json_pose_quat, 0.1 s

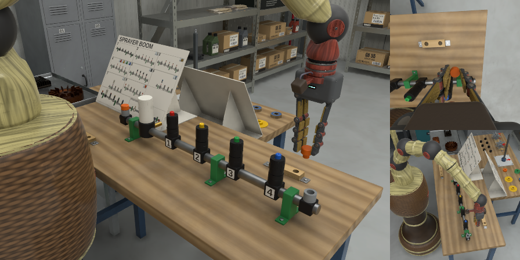R 635 -322 159, 0 1 -100, 22 -98 -1, 26. Base. Camera -4 -799 558, 50 75 -43, 83 -55 0
{"arm": {"position": [0.635, -0.322, 0.159], "rotation": [0.003, -0.994, -0.108, -0.001], "gripper": 0.026}, "base": [0.000, 0.000, 0.000]}

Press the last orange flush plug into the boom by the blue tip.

{"arm": {"position": [0.611, -0.350, 0.176], "rotation": [0.002, -0.994, -0.109, 0.004], "gripper": 0.000}}
